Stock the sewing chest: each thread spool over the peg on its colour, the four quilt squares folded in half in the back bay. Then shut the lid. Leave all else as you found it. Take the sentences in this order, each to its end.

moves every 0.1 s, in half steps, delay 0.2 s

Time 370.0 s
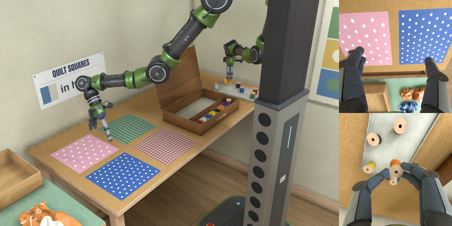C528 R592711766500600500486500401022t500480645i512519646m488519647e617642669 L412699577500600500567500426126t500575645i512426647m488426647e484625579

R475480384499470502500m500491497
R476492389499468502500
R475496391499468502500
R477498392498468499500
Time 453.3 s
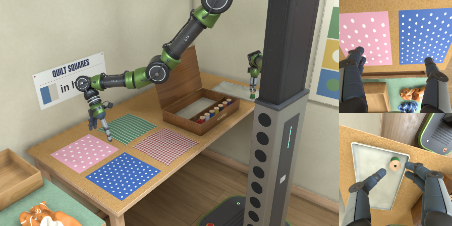C528 R626721735500600500466500406041t500470646i512529647m488529647e624644635 L412699577500600500567500426126t500575645i512426647m488426647e484625579

R503532502
R504526501
hold
R503508499
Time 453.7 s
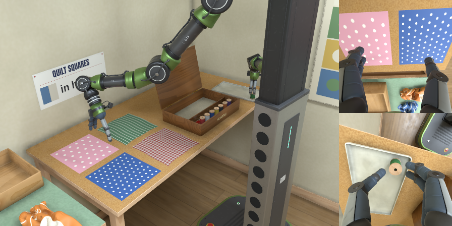C528 R626727735500600500466500406043t500470646i512530647m488530647e624645637 L412699577500600500567500426126t500575645i512426647m488426647e484625579

hold
hold
hold
Rt500505500i500495500m500495500
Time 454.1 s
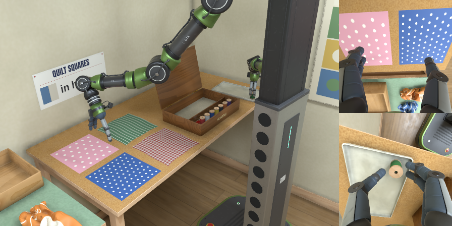C528 R626729736500600500466500406043t500470646i512530647m488530647e624645637 L412699577500600500567500426126t500575645i512426647m488426647e484625579

Rt500506500
Rt500506500i500494500m500495500
Rt500506500i500494500m500495500
Rt500506500i500494500m500495500
Rt500506500i500494500m500495500
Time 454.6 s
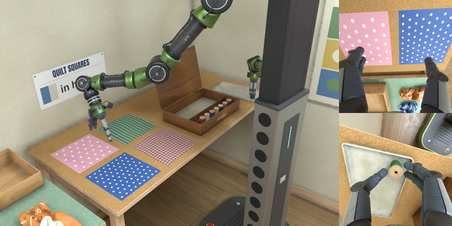C528 R626729736500600500466500406033t500475646i512525647m488525647e624645637 L412699577500600500567500426126t500575645i512426647m488426647e484625579

Rt500506500i500494500m500494500
Rt500503499i500498499m500498499
Rt500507497i500495498m500495498
Rt500511495i500492497m500492497
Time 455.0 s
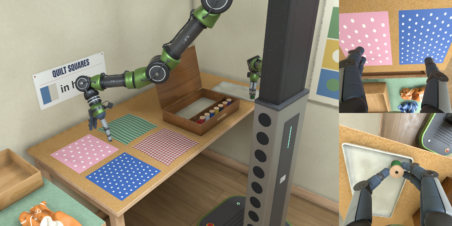C528 R626729736500600500466500406024t500480647i512520647m488521647e624645637 L412699577500600500567500426126t500575645i512426647m488426647e484625579

Rt500512495i500491497m500491497
Ri500490497m500490497
hold
hold
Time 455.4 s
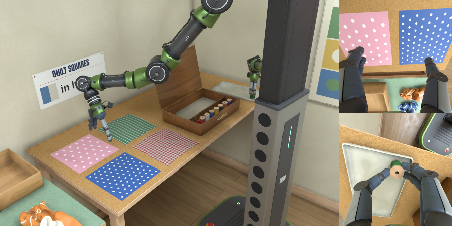C528 R626729736500600500466500406022t500481645i512520647m488521647e624645637 L412699577500600500567500426126t500575645i512426647m488426647e484625579

R503476499
R503452499500496500500
R501426498500494500500
R498414496500490500500
R484420481500484500500
